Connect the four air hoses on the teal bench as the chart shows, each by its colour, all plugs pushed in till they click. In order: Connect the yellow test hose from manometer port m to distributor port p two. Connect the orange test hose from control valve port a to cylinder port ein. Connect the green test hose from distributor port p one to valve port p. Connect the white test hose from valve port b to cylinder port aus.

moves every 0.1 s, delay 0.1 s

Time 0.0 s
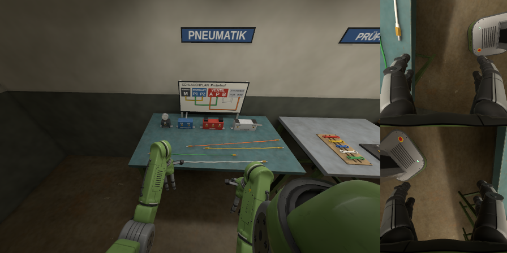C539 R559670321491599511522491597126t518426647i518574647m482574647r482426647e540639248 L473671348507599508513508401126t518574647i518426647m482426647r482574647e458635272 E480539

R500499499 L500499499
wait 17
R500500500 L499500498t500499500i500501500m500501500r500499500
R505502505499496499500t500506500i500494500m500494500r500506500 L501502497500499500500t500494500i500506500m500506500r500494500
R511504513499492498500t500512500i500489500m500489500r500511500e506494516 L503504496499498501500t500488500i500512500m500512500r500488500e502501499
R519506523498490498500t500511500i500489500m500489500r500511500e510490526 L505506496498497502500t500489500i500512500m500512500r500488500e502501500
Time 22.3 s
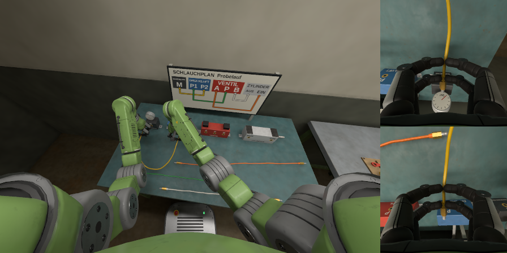C554 R482668350502600504401501515000t519492631i518508631m482509630r482489630e524618285 L427668358501600505401501512001t518510631i518493631m482490630r482510630e443634285 E500554

R501539507 L502538507
R504530508 L504529507
R504521508 L504520507
R503510506 L503510505
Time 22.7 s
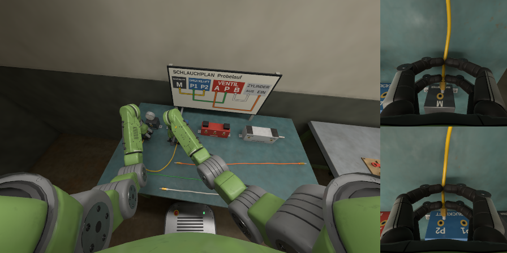C554 R481683354501600503401501514000t519492631i518508631m482509630r482489630e523621287 L426683361501600503401501513001t518510631i518493631m482490630r482510630e443635285 E500554

R502503502
hold
R502499499
hold
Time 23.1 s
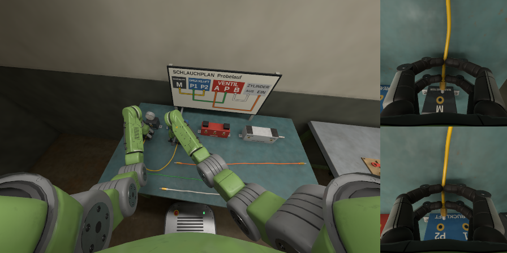C554 R481685355501600504401500514000t519492631i518508631m482509630r482489630e523621287 L427685362501600504401500513001t518510631i518493631m482490630r482510630e443635285 E500554

hold
R503499499 L502499499
R504499500 L502499499
hold
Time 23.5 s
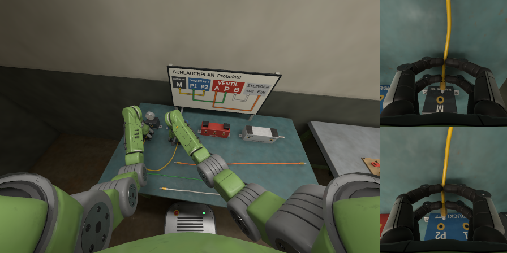C554 R481685355501600504401500514000t519492631i518508631m482509630r482489630e523621287 L427685362501600504401500513001t518510631i518493631m482490630r482510630e443635285 E500554

hold
hold
R502498502 L503498502
R503497505499500500500 L504497506499500501500
R504497507498501500500 L504497508498500501500
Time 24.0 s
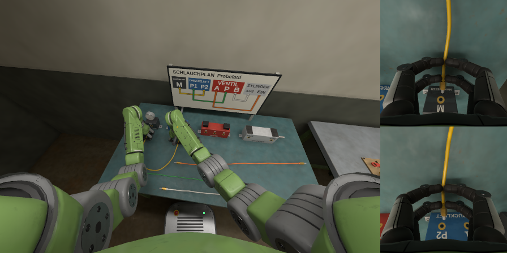C554 R482685356501600504401500514000t519492631i518508631m482509630r482489630e523621288 L427685363501600504401500513001t518510631i518493631m482490630r482510630e443635285 E500554

R505497508498501501500 L505497509
R505497507498501501500 L505497508499499500500
R504497505 L504497506499499500500
R502497503 L502497504
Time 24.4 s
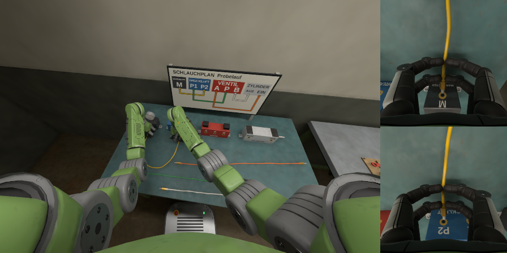C554 R484684359500600500401500515000t519492631i518508631m482509630r482489630e523618292 L429684367500600501401500512001t518510631i518493631m482490630r482510630e444631291 E500554

R501498502 L501498502
R502499503 L501499503
R502499504 L502499504
R502499505 L502499505
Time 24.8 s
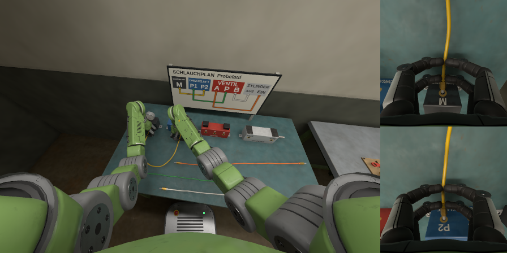C554 R484683361500600500401500515000t519492631i518508631m482509630r482489630e523617294 L429684369500600501401500512001t518510631i518493631m482490630r482510630e443631292 E500554

R502499504 L502499504
R502499503500500500500
hold
hold
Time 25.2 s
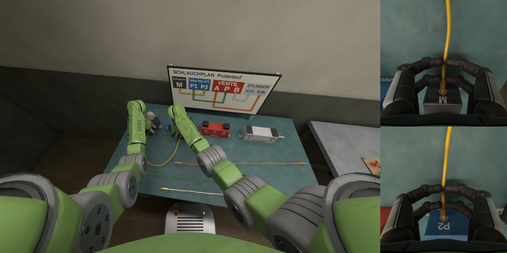C554 R484684363500600500401500515000t519492631i518508631m482509630r482489630e522616296 L430684371500600501401500512001t518510631i518493631m482490630r482510630e443630294 E500554

hold
R502498506t500514490i500479485m500482487r500519487 L502498505t500486490i500521485m500519487r500481488
R502497509t500520484i500471475m500473478r500527478 L502497509t500480484i500529475m500527478r500473479
R503495513t500521483i500470474m500473477r500528477 L503496512t500479484i500529474r500473478
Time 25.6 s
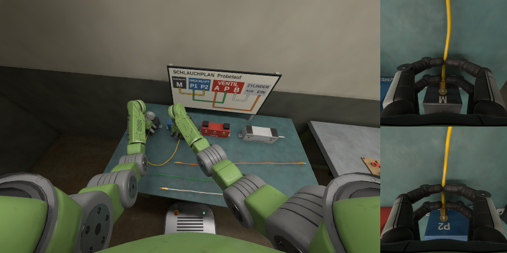C554 R485684364500600500401500515000t519492631i518508631m482509630r482489630e522615298 L430684372500600501401500512000t518509631i518493631m482490630r482509630e443628296 E500554

R503496513 L503496514i500529474m500528477r500473478
R503494516m500473477 L503494516
R504494519 L504494516r500473478
L503495515
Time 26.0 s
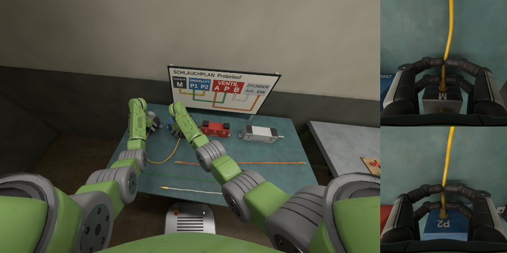C554 R485683368501600499401501515000t519492631i518508631m482509630r482490630e522613303 L431684376501600500401501512000t519509630i518494631m482490630r482509630e444626302 E500554

R502495515
R502496515
R502496514m500473477r500529477 L503495513
R502497508 L502496508
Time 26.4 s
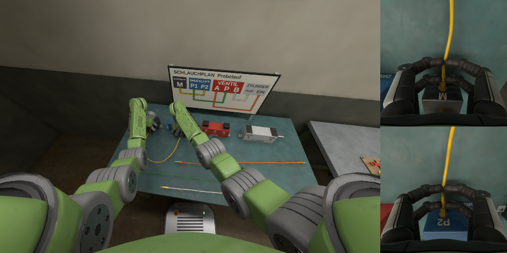C554 R485684369500600499401501515000t519492631i518508631m482508630r482489630e522612304 L431684377501600500401501512000t519509630i518494631m482490630r482509630e444626302 E500554

R501497503 L501497503
R501498500 L501497500
R501498498 L502498498
R501498498
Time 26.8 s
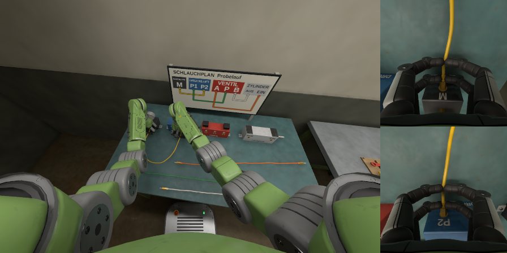C554 R485684366500600500401500515000t519492631i518508631m482509630r482490630e522615298 L430684373500600501401500512000t519509630i518494631m482491630r482509630e444628296 E500554

L502497499
hold
hold
R501498499t500518485i500473477m500475479r500525480 L502498499t500482486i500526478m500525481r500475481
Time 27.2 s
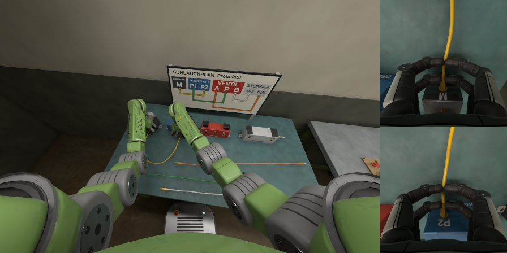C554 R485684365500600500401500515000t519492631i518508631m482509630r482490630e522615297 L430684372500600501401500512000t519509630i518494631m482491630r482509630e444628296 E500554

R501499499t500506493i500487490m500489491r500512491 L502499499t500494494i500511490m500511492r500489492
Rt500491499i500507498m500507499r500494499 Lt500509499i500491498m500493499r500506499
Rt500485500i500515499m500514500r500487500 Lt500514501i500484500m500487501r500513501
Rt500484501i500518501m500516501r500486501 Lt500515502i500481501m500485501r500515501
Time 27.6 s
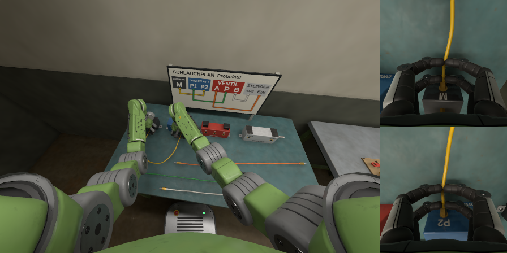C554 R485684365500600500401500515001t519490630i518508630m482509629r482489629e522615297 L430684373500600501401500512001t519510629i518493629m482490629r482510629e443628296 E500554

Rt500491501i500512502m500511502 Lt500509502i500487502m500489502
Rt500498500i500504501m500504501r500496501 Lt500502500i500495501m500496501r500504501
R501498498 L501497499
R501492497r500501500 L501492498i500501500
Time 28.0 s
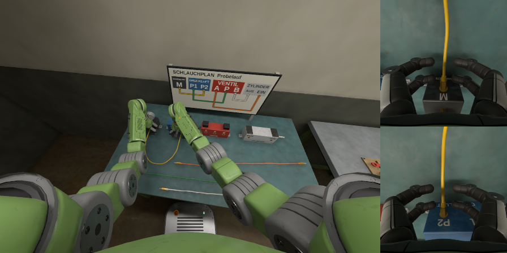C554 R484684365500600500401500515031t519476631i518523631m482524631r482476630e522615297 L430684373500600501401500512032t519524631i518476631m482476631r482524630e443628296 E500554

R503486496 L501486496r500499500
R512483493501502501500 L504482492501497500500
R524482490502505501500 L508480488503493500500
R539487486502508501500 L514486484505490501500
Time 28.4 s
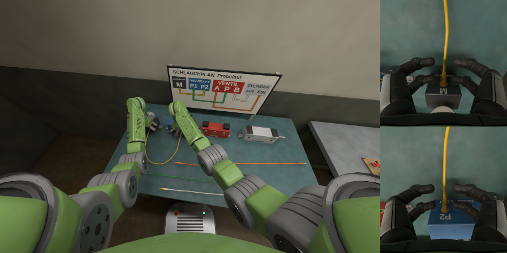C554 R488678363499600501402499517030t519477631i518523631m482523631r482477631e526617292 L431678371500600503400500509030t519523631i518477631m482477631r482523631e445630292 E500554

R550493485503511501500 L518493483507488500500
R554497485503512501500 L519496482507486499500
R554499486503512501500 L519497483507486499500
R554499487503512501500 L518498483507486498500
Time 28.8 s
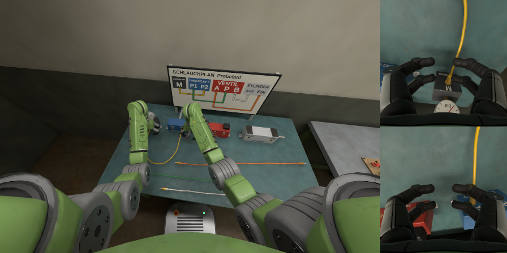C554 R505675359498600506405496531030t519477631i518523631m482523631r482477630e535623284 L437675365499599512400500493030t519523631i518477631m482477631r482523631e447635284 E500554

R554498487502512500500 L517498484506486497500
R553498487502512500500 L517497484506486497500
R553499486502512500500 L518497483505486497500
R553499486502512499500 L518498483505487496500
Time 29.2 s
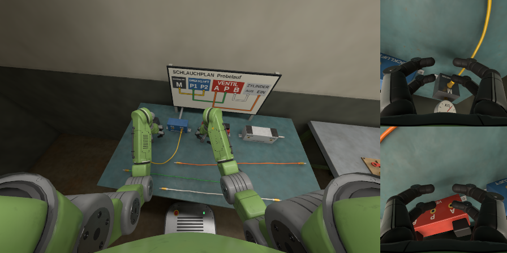C554 R531674353497599511413492549030t519477631i518523631m482523631r482477630e547629270 L446674358498597523405506469030t519523631i518477631m482477631r482523631e451642270 E500554

R554498486502512499500e513502482 L518498483504487495500
R554499486502512499500e511501484 L517499484503487495500
R553499487502512499500e509500486 L517499484503487495500
R552500487501512499500 L517500484502487494500
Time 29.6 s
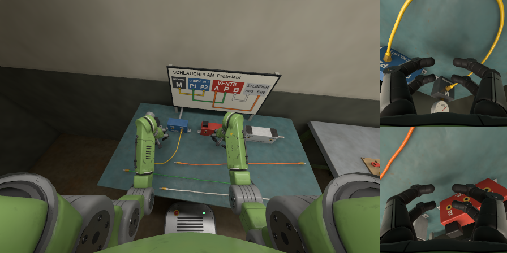C554 R552674348499599514422491562030t519477631i518523631m482523631r482477630e551630264 L452674352500596528413513453030t519523631i518477631m482477631r482523631e452644264 E500554

R552499487500512499500 L517499484501487494500
R553500486500512498500 L517500484500487494500
R553500487500512498500 L518500484499486494500
R552500487499512499500 L518500484498487494500
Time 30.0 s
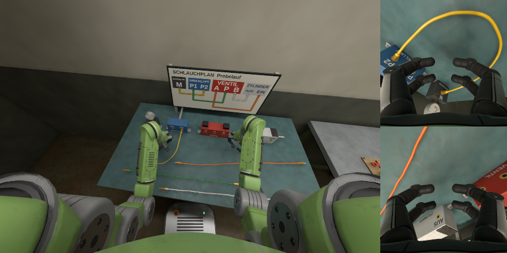C554 R578673342503599515436491576030t519477631i518523631m482523631r482477630e556630260 L461674345502595530427522435030t519523631i518477631m482477631r482523631e453645255 E500554

R552500487499513499500 L517500484498487495500
R552501487498512499500 L517501484497487495500
R552501487498512500500 L517502484496487495500
R552501487498512500500 L517502484495487495500
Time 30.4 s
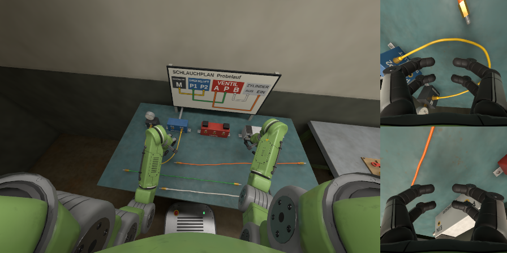C554 R598674337506599513449492586030t519477631i518523631m482523631r482477630e560630263 L468674339503596528442524422030t519523631i518477631m482477631r482523631e453646252 E500554

R551503487498512500500 L517503485494486496500
R551504487498512501500 L517504485494486497500
R552504487498512501500 L517505485494487497500
R552505487498511501500 L517506484493487498500
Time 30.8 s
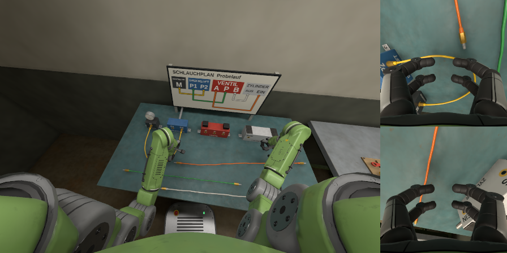C554 R621675332506599509466494594030t519477631i518523631m482523631r482477630e569628268 L476675332504598521461520410030t519523631i518477631m482477631r482523631e454646251 E500554

R551506487497511501500 L517507484492487499500
R551506487497512501500 L517507485492486499500
R550506487498512502500 L516507486493486500500
R545506489498510502500 L514507487493488501500
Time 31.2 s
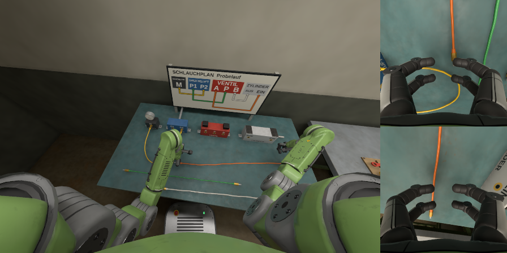C554 R647679326503600503485497599030t519477631i518523631m482523631r482477630e588622275 L484679325502600509484509402030t519523631i518477631m482477631r482523631e455645253 E500554

R539505490498509501500 L512506488494490501500
R529503492499507501500 L509504490495492500500
R520502494500505500500 L506503492497494500500
R510500497 L503501496498497500500
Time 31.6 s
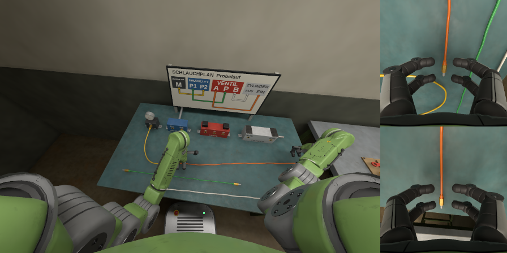C554 R662681322500600501498499600030t519477631i518523631m482523631r482477630e599615278 L489682320500600501498501400030t519523631i518477631m482477631r482523631e456645254 E500554

R502499499500501499500 L500500498499499500500
hold
R498499499500500500500
hold
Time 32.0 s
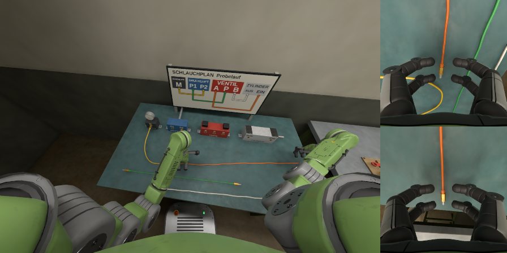C554 R664682322500600500499500600030t519477631i518523631m482523631r482477630e600615278 L490682319500600500500500400030t519523631i518477631m482477631r482523631e457645255 E500554

hold
R498499499 L498500500
R497499499 L497500500
R497499499
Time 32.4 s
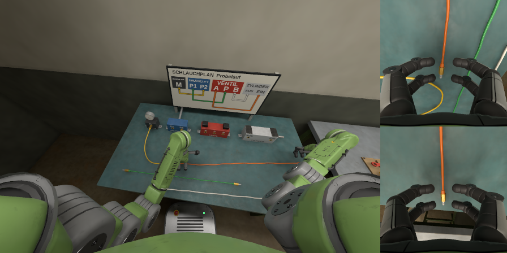C554 R664682321500600500499500600030t519477631i518523631m482523631r482477630e599615278 L490682319500600500500500400030t519523631i518477631m482477631r482523631e456645255 E500554

hold
hold
R498505498 L501506499500502500500
R498511498 L502512499500505499500
